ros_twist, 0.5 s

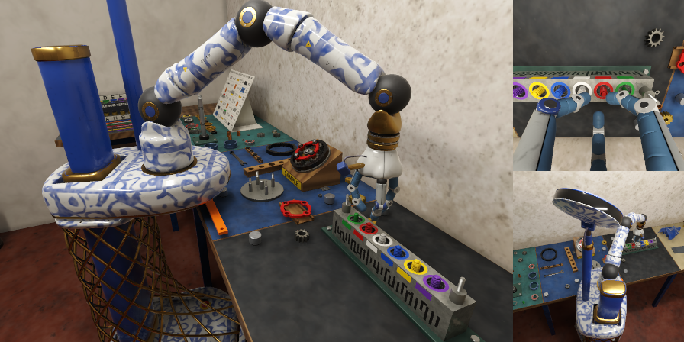R 570 -250 144, 0 0 -100, 18 98 0, 27, tips 0 -22 146, 19 11 146, -19 11 146. Base. Camera 316 -828 509, 0 91 -41, 100 -1 -4

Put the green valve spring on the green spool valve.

twist: {linear: {x: -0.125, y: 0.261, z: 0.043}, angular: {x: -0.01, y: 0.01, z: -0.06}}
gripper: {position: 0.028}
thumb: {thumb_x: 0.000, thumb_y: 0.000, thumb_z: 0.000}
index: {index_x: 0.000, index_y: 0.000, index_z: 0.000}
middle: {middle_x: 0.000, middle_y: 0.000, middle_z: 0.000}
cmd_vel: {linear: {x: 0.000, y: 0.000}, angular: {z: 0.000}}
